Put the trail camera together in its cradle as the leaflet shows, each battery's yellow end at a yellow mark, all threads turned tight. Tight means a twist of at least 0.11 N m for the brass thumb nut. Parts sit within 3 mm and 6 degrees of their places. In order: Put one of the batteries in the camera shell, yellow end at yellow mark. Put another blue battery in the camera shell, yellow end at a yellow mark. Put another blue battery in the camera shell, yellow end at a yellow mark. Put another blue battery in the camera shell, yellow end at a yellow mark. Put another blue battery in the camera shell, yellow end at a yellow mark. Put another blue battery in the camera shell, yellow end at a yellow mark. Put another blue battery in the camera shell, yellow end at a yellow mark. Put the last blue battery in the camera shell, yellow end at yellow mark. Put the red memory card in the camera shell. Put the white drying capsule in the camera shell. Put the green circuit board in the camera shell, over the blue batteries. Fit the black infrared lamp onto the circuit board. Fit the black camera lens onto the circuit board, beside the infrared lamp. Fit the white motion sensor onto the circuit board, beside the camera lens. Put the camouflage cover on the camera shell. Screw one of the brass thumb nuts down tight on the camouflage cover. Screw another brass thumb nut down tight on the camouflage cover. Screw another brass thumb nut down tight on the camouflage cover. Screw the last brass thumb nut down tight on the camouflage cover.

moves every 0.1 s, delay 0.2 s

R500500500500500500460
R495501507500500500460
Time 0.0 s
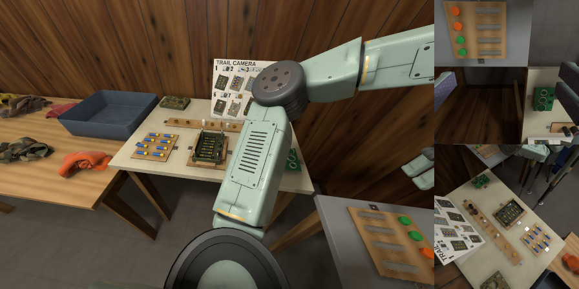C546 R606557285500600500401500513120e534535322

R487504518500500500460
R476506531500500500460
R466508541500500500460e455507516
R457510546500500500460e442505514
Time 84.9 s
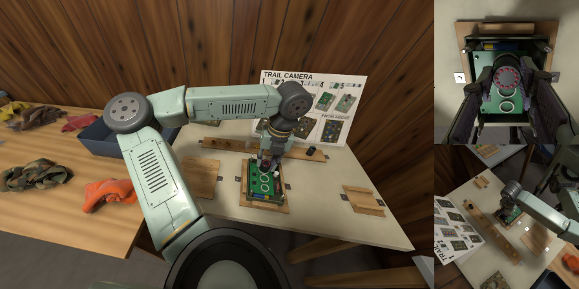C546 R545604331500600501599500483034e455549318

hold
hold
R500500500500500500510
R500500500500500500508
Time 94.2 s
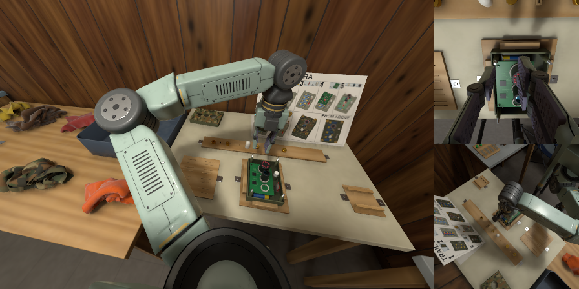C546 R539591343500600499599500483029e454547317

R494518532
R497515517
R499511507
R500507502
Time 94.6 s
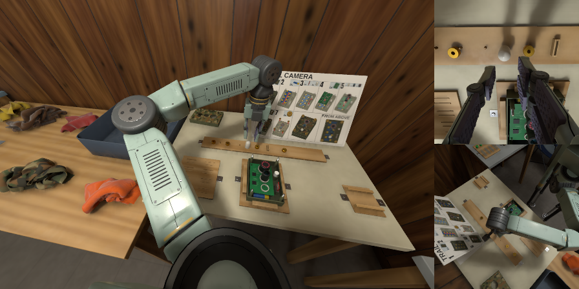C546 R535599363500600499599500484029e457552321

hold
hold
hold
R500505500
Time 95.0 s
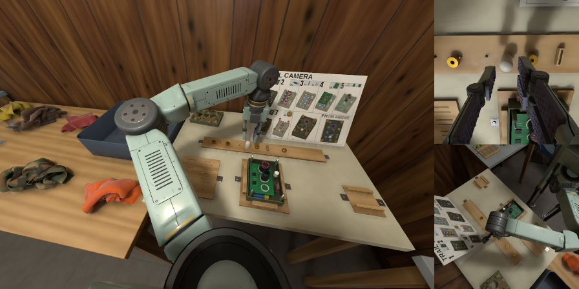C546 R535602365500600500599500483029e457554321

R500511500
R500516500
R500517500
R500514500
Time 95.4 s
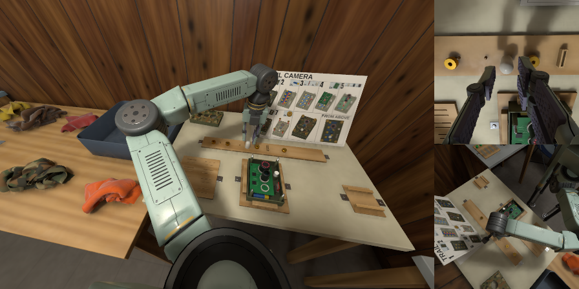C546 R535605365500600500599500483029e457555321

R500511500
R500507500e498508501
R500504500500500500484
hold
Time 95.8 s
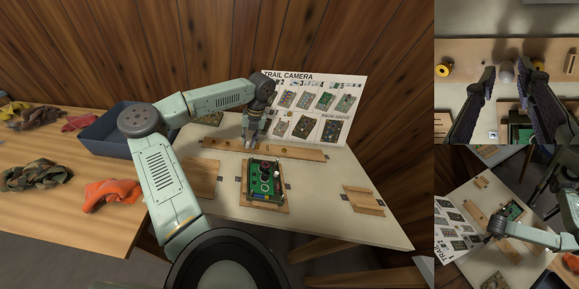C546 R535611365500600500599500483029e456558322

hold
hold
hold
hold
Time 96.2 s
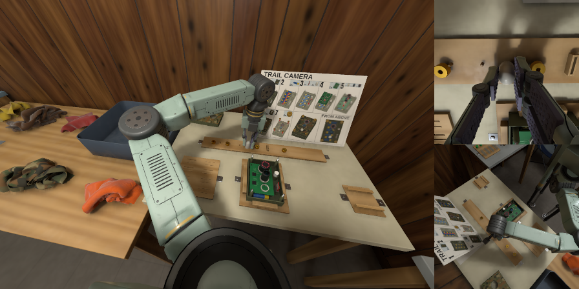C546 R535612365500600500599500483020e456559322

R500498500
R500491500500500500490
R500481497
R501469486
R503461473
